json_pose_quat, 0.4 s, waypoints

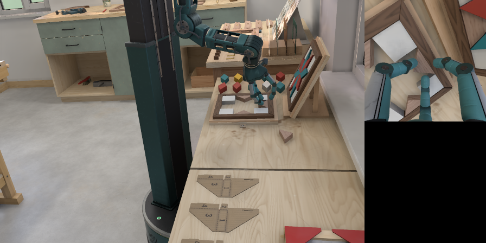R 325 99 54, 29 12 -95, 76 -63 16, 36, tips 0 -26 152, 23 13 152, -23 13 153. Base. Camera 845 -1175 635, -54 73 -43, 83 55 -11
{"arm": {"position": [0.325, 0.099, 0.054], "rotation": [0.010, 0.887, 0.433, 0.160], "gripper": 0.036, "thumb": [0.000, -0.026, 0.152], "index": [0.023, 0.013, 0.152], "middle": [-0.023, 0.013, 0.153]}, "base": [0.000, 0.000, 0.000]}

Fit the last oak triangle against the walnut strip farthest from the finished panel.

{"arm": {"position": [0.324, 0.099, 0.055], "thumb": [0.000, -0.027, 0.152]}}
